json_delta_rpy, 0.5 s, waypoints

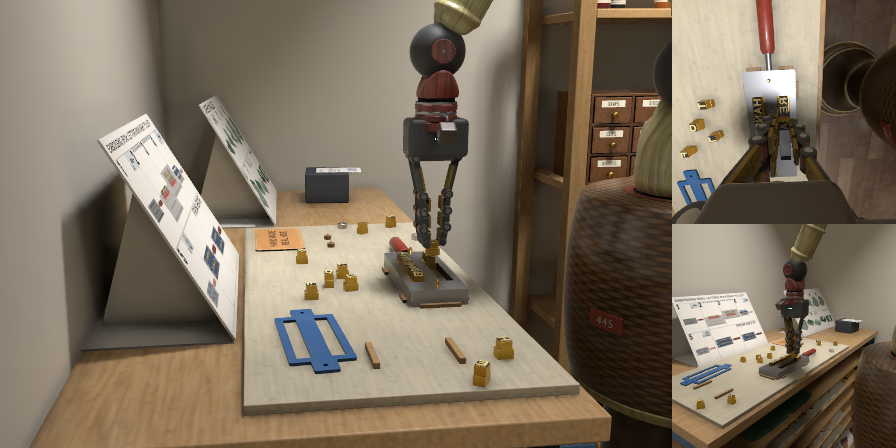R 406 -173 927, 0 0 -100, -92 39 0, 14. Base. Camera 1088 713 1197, -48 -85 -22, -87 50 -1

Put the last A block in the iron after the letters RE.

{"arm": {"position": {"x": 0.3, "y": -1.1, "z": -7.7}, "rotation": {"roll": 0.5, "pitch": 0.2, "yaw": 0.5}, "grip": 0.07}, "base": {"forward": 0.2, "left": 0.0, "turn_left": 0.0}}
